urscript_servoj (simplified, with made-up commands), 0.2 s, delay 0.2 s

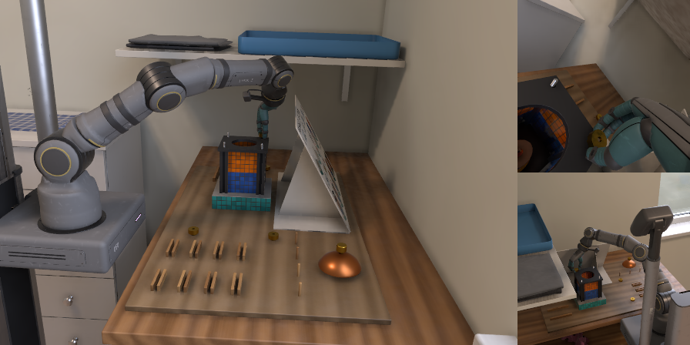R joints -4 50 49 55 -2 71 -67, 479 337 996, 0 0 -100, -22 98 0, 19, tips 12 23 105, 20 54 106, 6 55 105. Torso joints 494. Base. Camera 551 -955 1344, -6 94 -34, 100 7 3
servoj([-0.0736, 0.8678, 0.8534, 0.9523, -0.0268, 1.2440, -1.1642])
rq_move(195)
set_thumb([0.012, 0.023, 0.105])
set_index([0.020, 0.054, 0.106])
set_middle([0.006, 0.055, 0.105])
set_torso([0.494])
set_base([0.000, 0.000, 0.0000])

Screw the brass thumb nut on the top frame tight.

servoj([-0.1968, 0.4385, 0.5302, 1.4760, -0.1062, 0.6583, -0.1937])
rq_move(243)
set_thumb([0.014, 0.032, 0.103])
set_index([0.019, 0.048, 0.104])
set_middle([0.006, 0.051, 0.104])
set_base([0.000, 0.000, 0.0001])
